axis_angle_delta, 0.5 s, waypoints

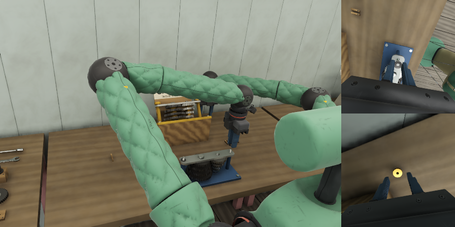R 960 -181 53, 0 0 -100, -9 -100 0, 47. L 561 -101 144, 0 0 -100, -100 -1 0, 19. Base. Camera -244 484 768, 83 -32 -47, -33 -94 6

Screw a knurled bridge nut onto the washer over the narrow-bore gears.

right position: 0.1 0.2 -3.3; rotation: -0.10 0.19 -0.98 0.2
left position: 0.1 -0.1 -2.4; rotation: -0.20 -0.75 0.63 0.4; gripper: 0.0
base: 0.0 0.0 0.0
